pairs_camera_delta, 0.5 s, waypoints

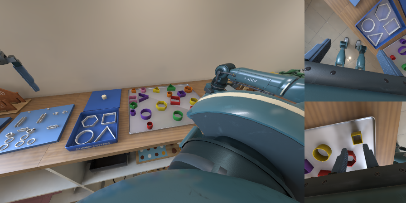R 332 20 596, 0 77 64, 24 62 -75, 36. L -385 -15 262, 0 77 64, 70 -46 55, 110. Base. Head -46 40. Camera 480, 0 -76 -64

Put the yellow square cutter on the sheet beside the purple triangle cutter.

R: position x=+12 y=+31 z=+19 rotation rx=+0.0 ry=+0.4 rz=+0.3 | L: position x=+0 y=+0 z=+0 | base forward=+0 left=+0 turn_left=+0.0
